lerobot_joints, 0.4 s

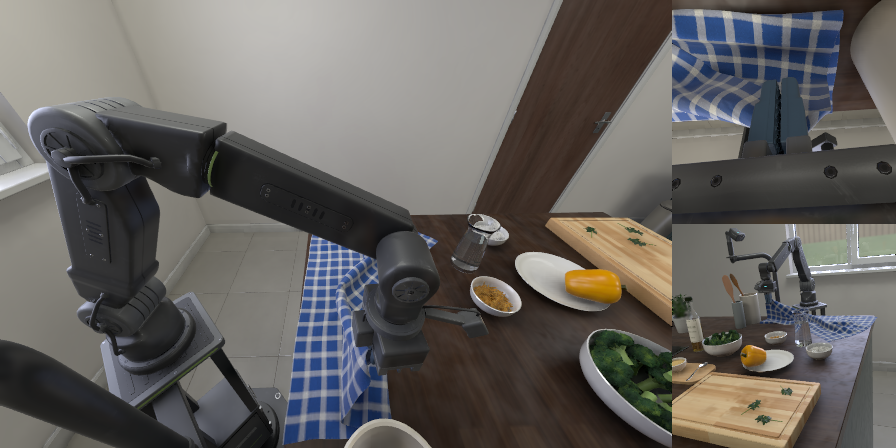R joints 51 23 91 0 66 169, 247 -383 135, 0 0 -100, -65 -76 0, 2. Camera 83 -440 492, 59 55 -59, 69 -73 0
{"j1.pos": 51.0, "j2.pos": 22.9, "j3.pos": 91.4, "j4.pos": 0.1, "j5.pos": 65.9, "j6.pos": 169.1, "grip.pos": 2}

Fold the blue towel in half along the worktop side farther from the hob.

{"j1.pos": 50.7, "j2.pos": 27.7, "j3.pos": 80.0, "j4.pos": 1.0, "j5.pos": 68.0, "j6.pos": 168.2, "grip.pos": 0}
